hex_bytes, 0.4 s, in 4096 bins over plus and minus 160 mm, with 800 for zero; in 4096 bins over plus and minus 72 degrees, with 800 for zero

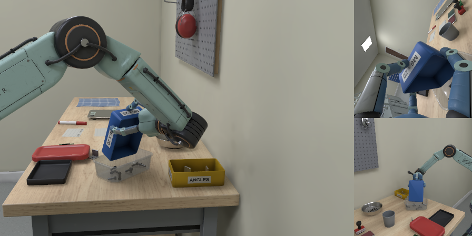R -135 257 1049, -69 4 72, 2 100 -4, 88, tips 0 -17 146, 61 35 147, -59 34 147. Camera 1359, 1 24 97, 100 -3 0

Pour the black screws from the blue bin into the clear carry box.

8057B889A77E8027F87C6800800800800800800800800800
